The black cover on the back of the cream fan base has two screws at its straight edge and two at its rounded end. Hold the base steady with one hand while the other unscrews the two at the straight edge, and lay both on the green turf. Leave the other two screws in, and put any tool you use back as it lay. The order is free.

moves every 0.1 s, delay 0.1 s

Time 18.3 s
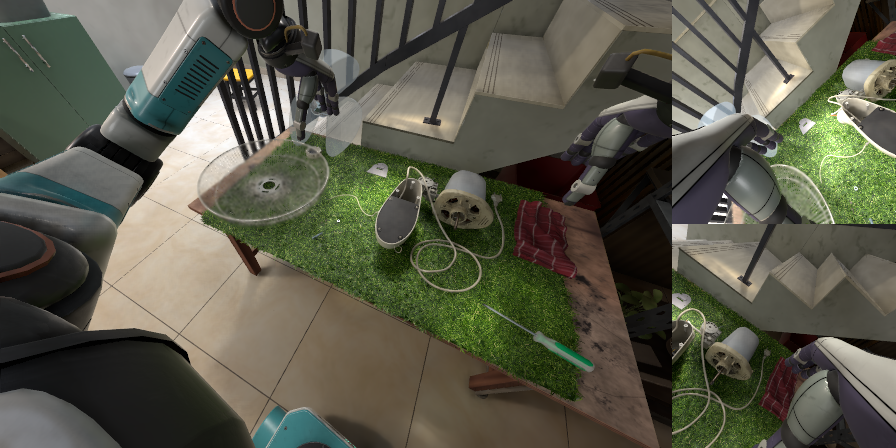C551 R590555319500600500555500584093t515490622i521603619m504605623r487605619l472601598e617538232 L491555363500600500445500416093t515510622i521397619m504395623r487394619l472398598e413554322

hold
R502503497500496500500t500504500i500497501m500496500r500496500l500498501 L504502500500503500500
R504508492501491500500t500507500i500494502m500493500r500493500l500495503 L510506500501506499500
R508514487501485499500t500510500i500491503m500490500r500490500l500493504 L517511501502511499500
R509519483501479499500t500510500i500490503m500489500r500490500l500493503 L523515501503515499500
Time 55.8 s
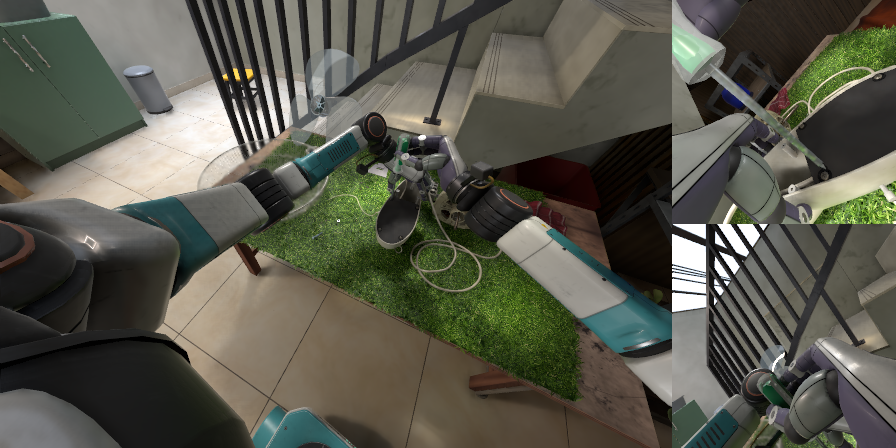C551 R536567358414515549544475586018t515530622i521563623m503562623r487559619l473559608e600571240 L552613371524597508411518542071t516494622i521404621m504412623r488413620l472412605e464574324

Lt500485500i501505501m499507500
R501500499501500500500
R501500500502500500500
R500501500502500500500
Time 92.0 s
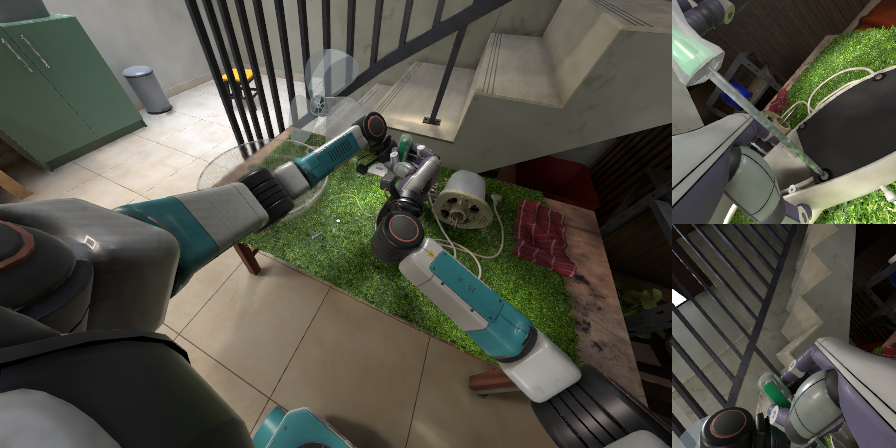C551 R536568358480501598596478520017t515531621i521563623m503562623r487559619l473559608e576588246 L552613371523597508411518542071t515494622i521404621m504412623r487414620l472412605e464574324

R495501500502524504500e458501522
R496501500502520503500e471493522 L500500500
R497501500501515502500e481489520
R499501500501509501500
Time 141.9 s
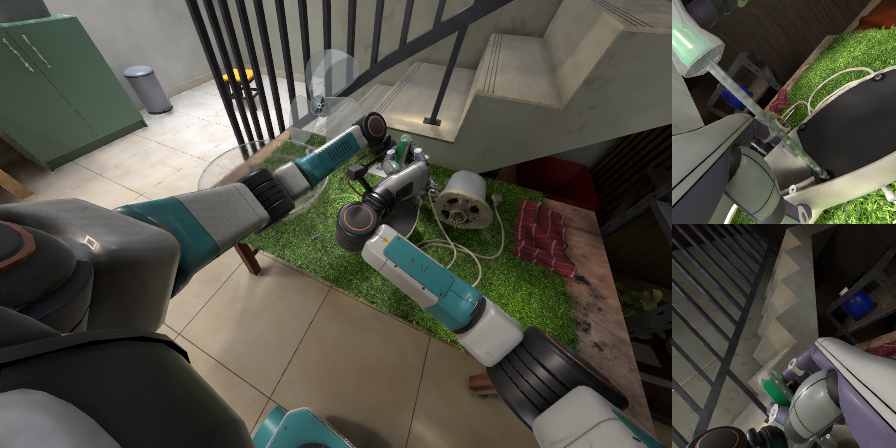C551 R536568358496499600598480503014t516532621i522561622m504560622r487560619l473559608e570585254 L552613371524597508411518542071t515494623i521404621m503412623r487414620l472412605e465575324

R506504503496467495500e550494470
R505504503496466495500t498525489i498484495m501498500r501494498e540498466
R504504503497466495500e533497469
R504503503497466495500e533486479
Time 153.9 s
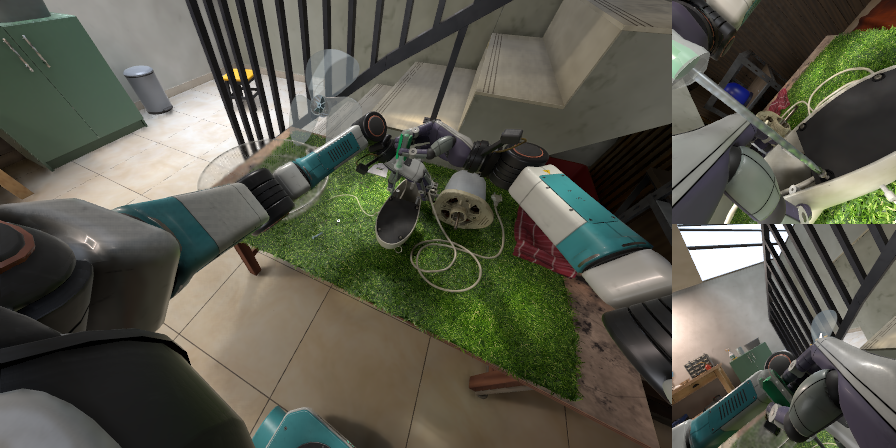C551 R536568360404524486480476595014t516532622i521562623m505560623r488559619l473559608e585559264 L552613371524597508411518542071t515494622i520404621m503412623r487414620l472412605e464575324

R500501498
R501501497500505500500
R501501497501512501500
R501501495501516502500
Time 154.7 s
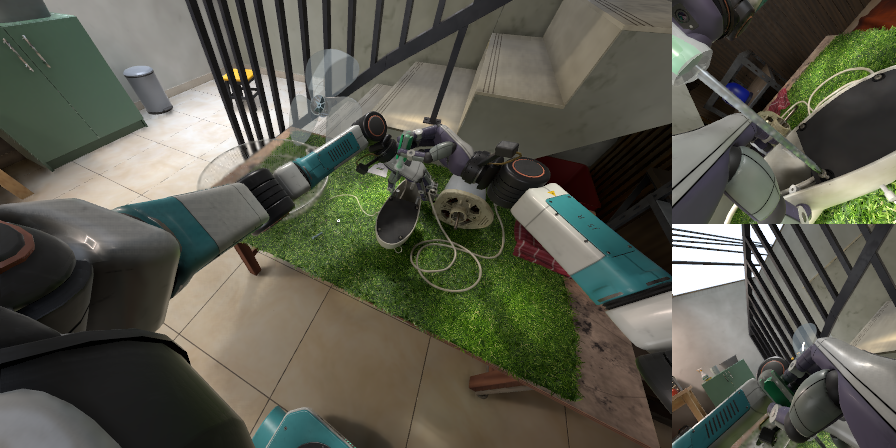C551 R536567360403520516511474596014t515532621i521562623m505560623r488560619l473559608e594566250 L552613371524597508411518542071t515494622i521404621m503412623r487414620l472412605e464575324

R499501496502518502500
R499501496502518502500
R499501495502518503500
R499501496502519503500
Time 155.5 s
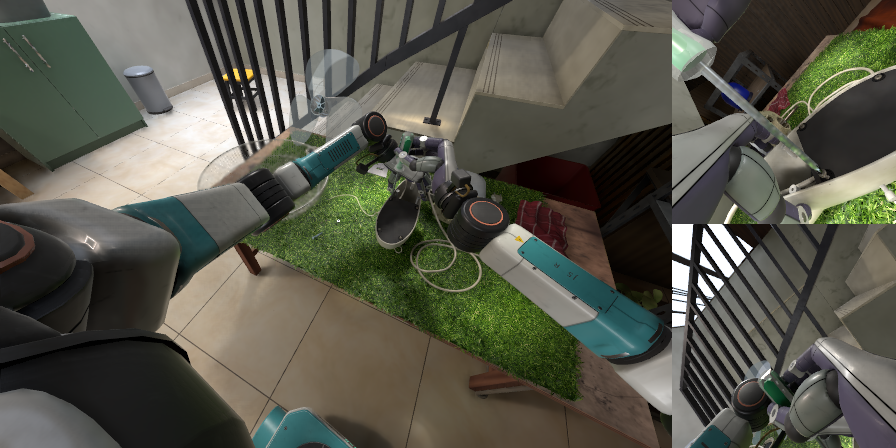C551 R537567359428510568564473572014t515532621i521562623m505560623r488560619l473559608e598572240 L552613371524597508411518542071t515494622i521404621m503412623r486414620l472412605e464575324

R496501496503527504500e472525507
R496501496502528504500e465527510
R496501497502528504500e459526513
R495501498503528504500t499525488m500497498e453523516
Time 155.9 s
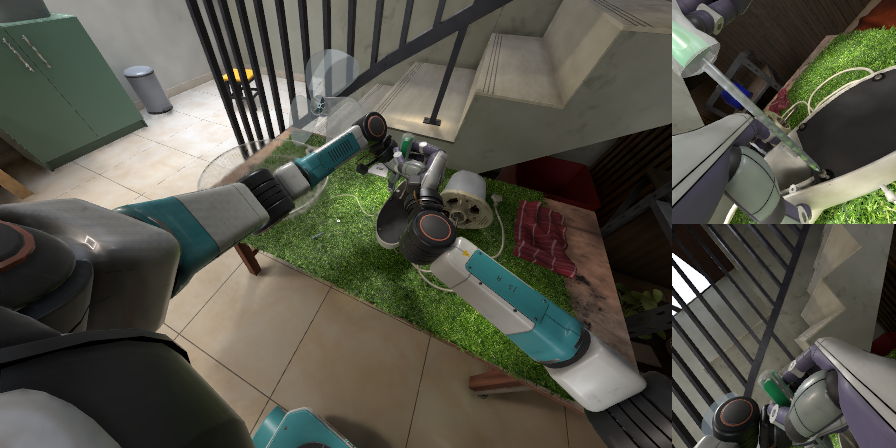C551 R537568358460504592589476540014t515532621i521562623m505560623r488560619l473559608e588581243 L552613371524597508411518542071t515494622i521404621m503412623r486414620l472412605e464575324

R495501498503528504500e450518518
R495501498502527504500e451512519
R496501499502524504500e459502522
R497501500502520503500e471493522
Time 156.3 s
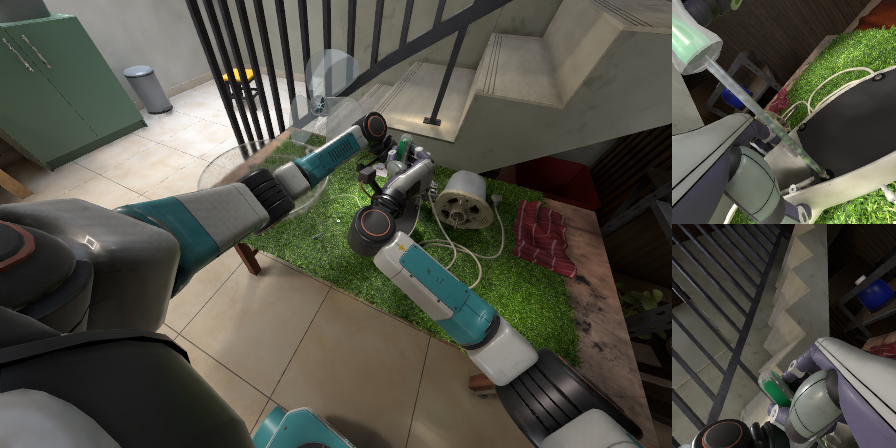C551 R536568357503499600598482497014t515532621i521562623m505560622r488560619l473559608e564589253 L552613371524597508411518542071t515494622i521404621m503412623r486414620l472412605e465575324

R498501501501515502500e480489520
R498501500501509501500
hold
hold
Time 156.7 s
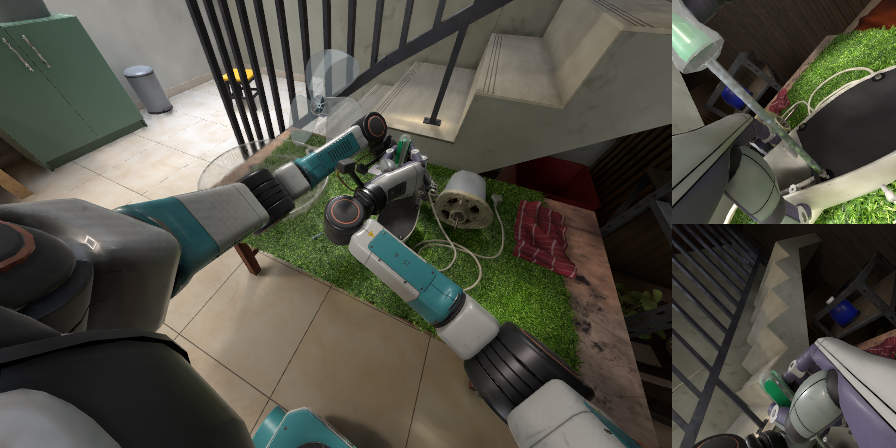C551 R536568357517498598597484482014t515532621i521562623m505560622r488560619l473559608e558586258 L552613371524597508411518542071t515494622i521404621m503412623r486414620l472412605e465575324

Lt501485499i500505501m501507500r501501500
R500501501
R500503502e504497503
R501505502499498499500e508495503
R503505502498492498500e519497495
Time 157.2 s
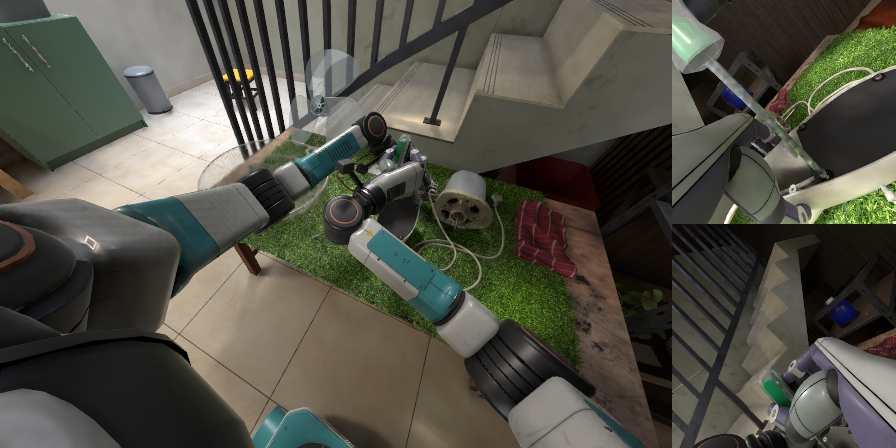C551 R536568357517497598597484483014t515532621i521562623m505560622r488560619l473559608e558585259 L552613371524597508411518542071t515494622i521404621m504412623r487414620l472412605e465575324

R504504502498484498500e532498487
R505503502497476496500e545496481
R506503503497470495500
R506504503497467495500e550494469
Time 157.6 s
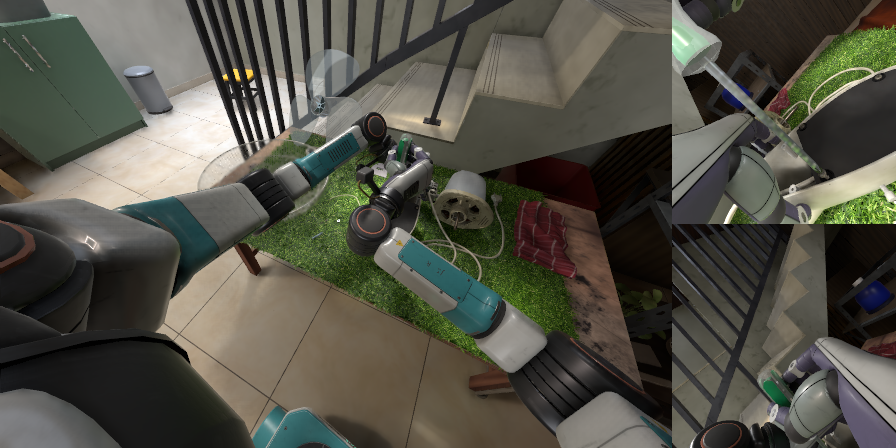C551 R536568358491500600597479509014t516532621i521562623m505560622r488560619l473559608e571584255 L552613371524597508411518542071t515494622i521404621m504412623r487414620l472412605e465575324

R505504503496466495500e541498466
R504504503496465494500e534496469
R504503503497466494500
R504503503497467495500
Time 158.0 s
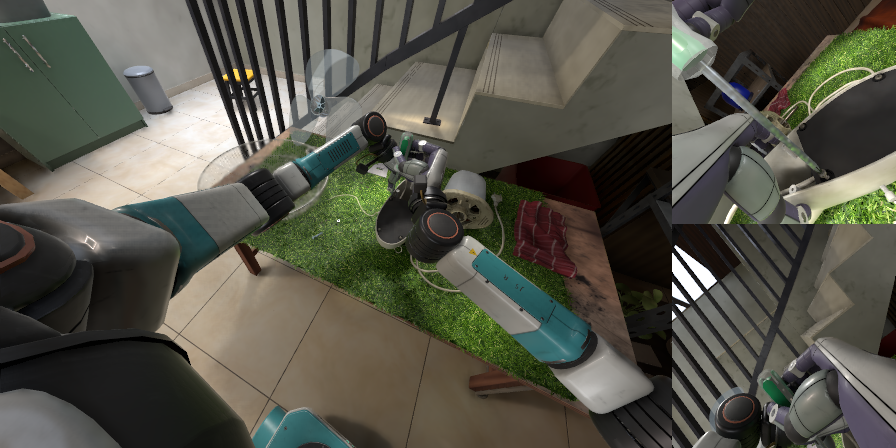C551 R537568359440507580576473559014t516532621i521562623m505560622r488560619l473559608e592579241 L552613371524597508411518542071t515494622i521404621m504412623r487414620l472412605e464575324

R503503503497469495500
R503503503497471495500
R502504503497473496500 Lt503485499m500507499
R502504503497475496500
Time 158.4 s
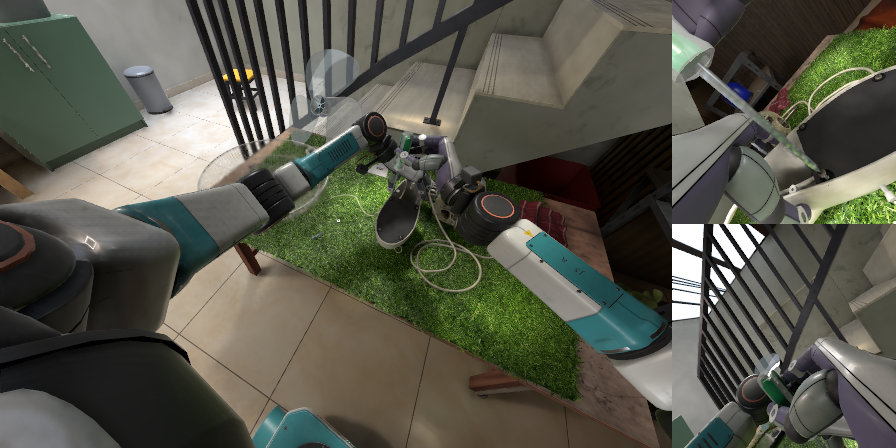C551 R536568360414514548543472586014t516532621i521562623m505560622r488560619l473559608e598572241 L552613371524597508411518542071t515494622i521404621m504412623r487414620l472412605e464575324

R501504503498477496500
R500504503498478496500e490495519
R500505503498477496500m499498500e487491523
R500505503497476495500e484485530
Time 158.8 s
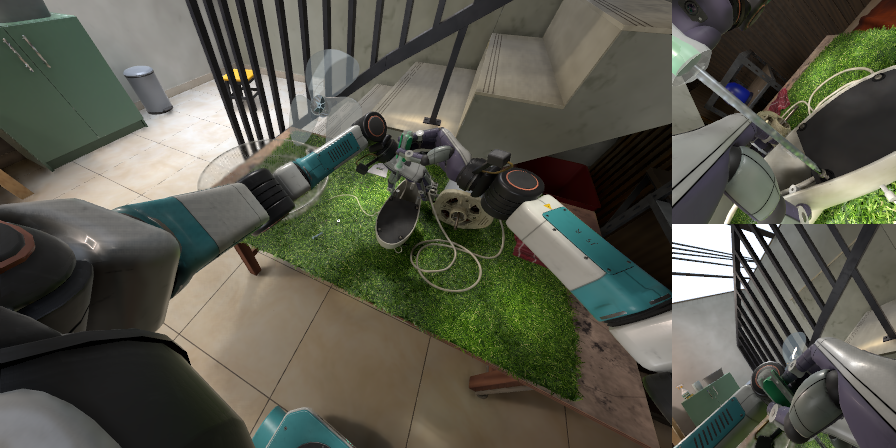C551 R536567360404519522516473595014t516532621i521562623m505560622r488560619l473559608e596569246 L552613371524597508411518542071t515494622i521404621m504412623r487414620l472412605e464575324

R500505503497475495500e479480535
R500505503498477496500e474478537
R500505501498481496500
R499503499499488497500
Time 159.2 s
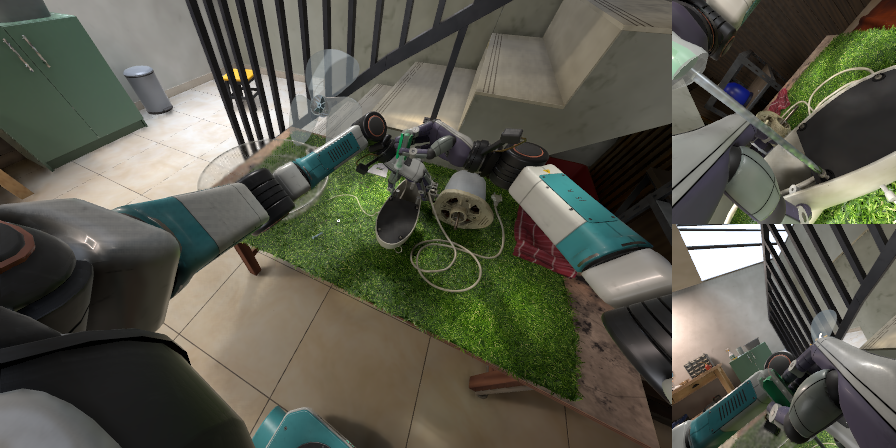C551 R536568361404524489483476596014t516532621i521562623m504560623r488560619l473559608e588561261 L552613371524597508411518542071t515494622i521404621m504412623r487414620l472412605e464575324

R500501498500496499500
R501501497500505500500
R502501497501512501500
R501501495501516502500
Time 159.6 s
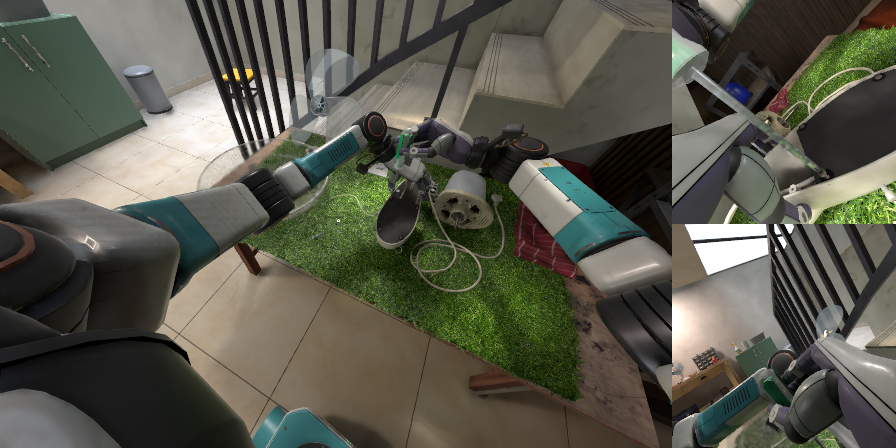C551 R536567360403524492486476596014t516532621i521562623m504560623r488560619l473559608e588561261 L552613371524597508411518542071t515494622i521404621m504412623r487414620l472412605e464575324

R501501495501519503500
R501501495502519503500
R501501495502519503500
R500502496502518503500
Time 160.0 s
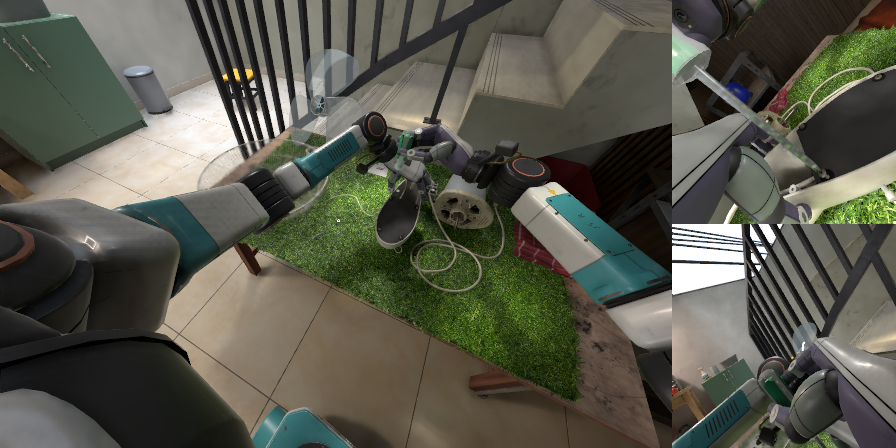C551 R536567360403521516510474596014t515532621i521562623m504560623r488560619l473559608e594566251 L552613371524597508411518542071t515494622i521404621m504412623r487414620l472412605e464575324

R500501495502517503500
R499501495502518503500
R499501496502518503500t499524489m501497498
R499501496502519502500
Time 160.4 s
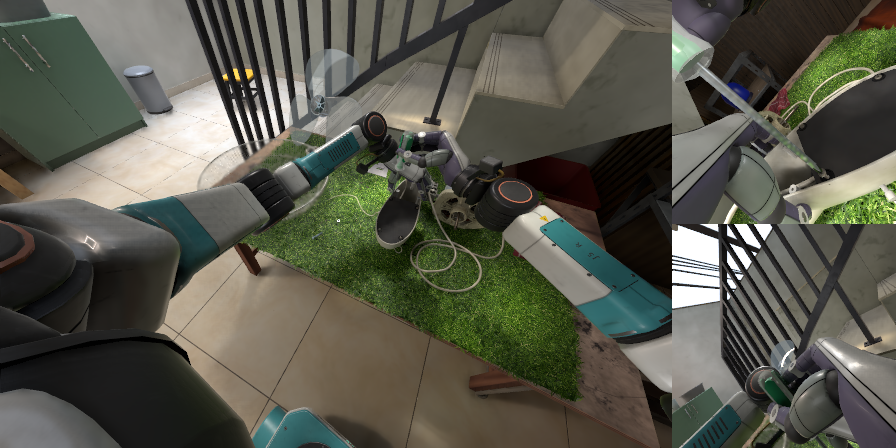C551 R537567359412515545540473587014t515532621i521562623m504560623r488560619l473559608e599570241 L552613371524597508411518542071t515494622i521404621m504412623r487414620l472412605e464575324

R498501496502521503500
R498501496502522503500e496507498
R497501496502523504500e489512502
R497501496503525504500e481520504
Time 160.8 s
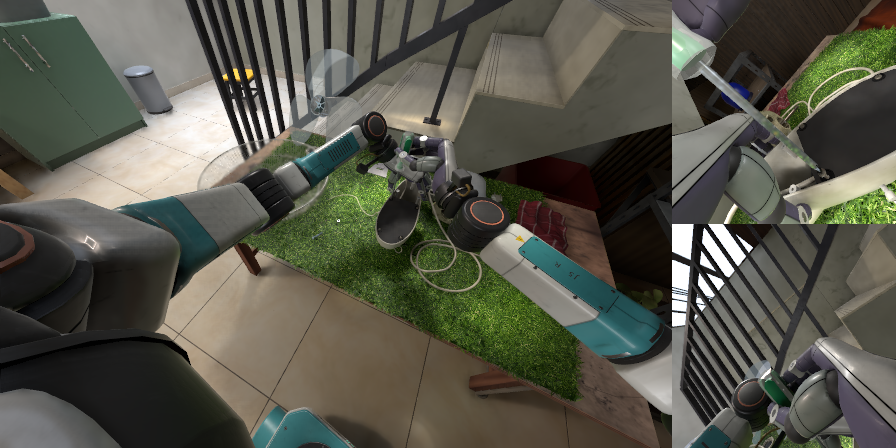C551 R537567359428511568564473572014t515532621i521562623m505560622r488560619l473559608e599572240 L552613371524597508411518542071t515494622i521404621m504412623r487414620l472412605e464575324

R496501495503527504500e472525507
R496501496502528504500e465527510
R496501497502528504500e458526514
R495501497503528504500e453523516
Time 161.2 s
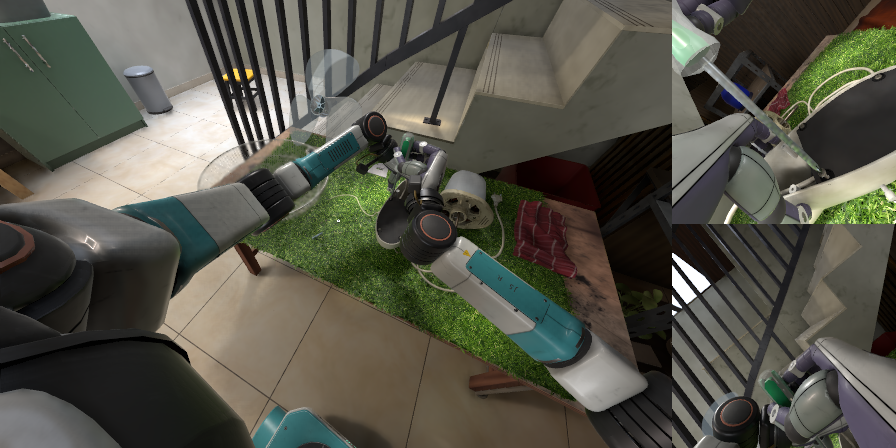C551 R537568358460504591588476540014t515532621i521562623m505560622r488560619l473559608e588581243 L552613371524597508411518542071t515494622i521404621m504412623r487414620l472412605e464575324

R495501498503528504500e450518518
R495501499502527504500e451512519
R496501500502524504500e459502522
R497501500502520503500e471493522
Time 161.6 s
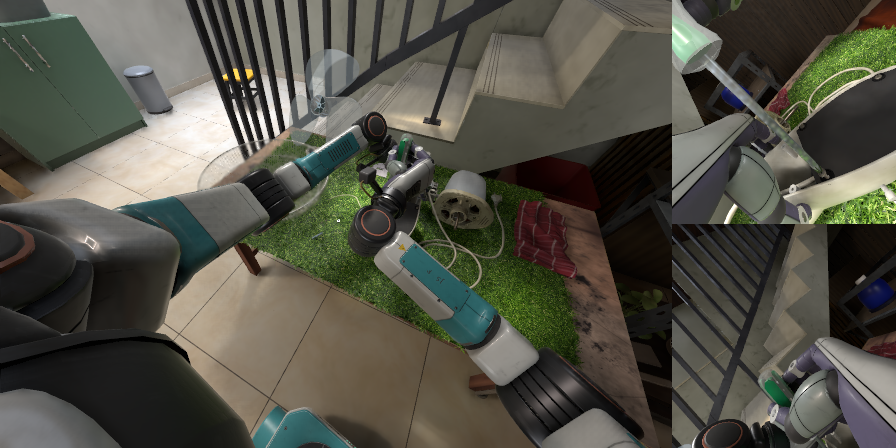C551 R536568357502499600598482497014t515532621i521562623m505560622r488560619l473559608e564589253 L552613371524597508411518542071t515494622i521404621m504412623r487414620l472412605e465575324

R497501500501515502500e480489520
R498501500500509501500
hold
hold
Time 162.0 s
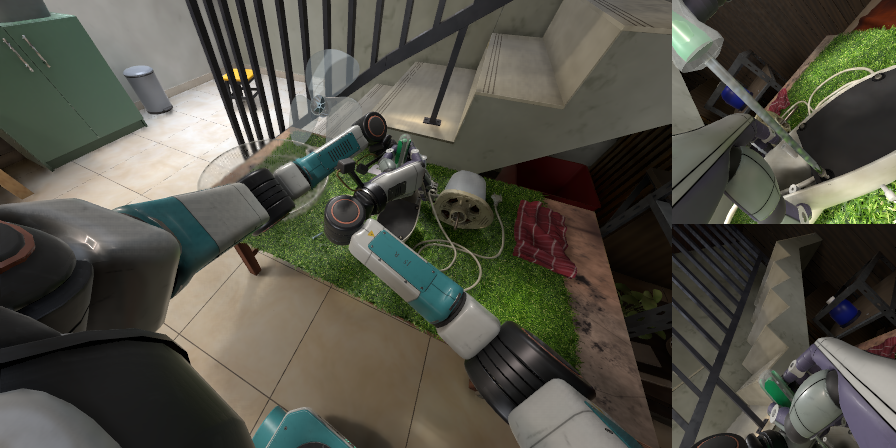C551 R536568357517498598597484483014t515532621i521562623m505560622r488560619l473559608e558586258 L552613371524597508411518542071t515494622i521404621m504412623r487414620l472412605e465575324

hold
R500503501e503497502
R501506501500498499500e507496502
R502505501499492498500e519498495
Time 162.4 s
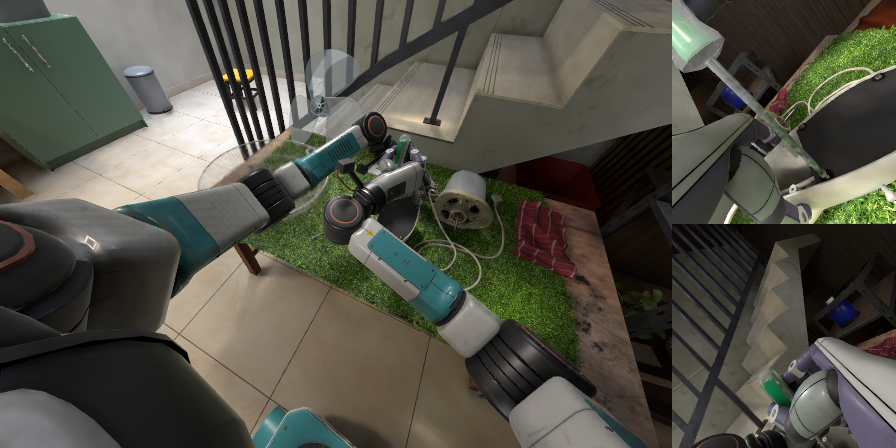C551 R536568357517498599597484483014t515532621i521562623m505560622r488560619l473559608e559585259 L552613371524597508411518542071t515494622i521404621m504412623r487414620l472412605e465575324

R504504502498484497500e532498488
R506503503497476496500e545495481
R506503503497470496500
R506504503497467495500t499524490m500498500e549494470
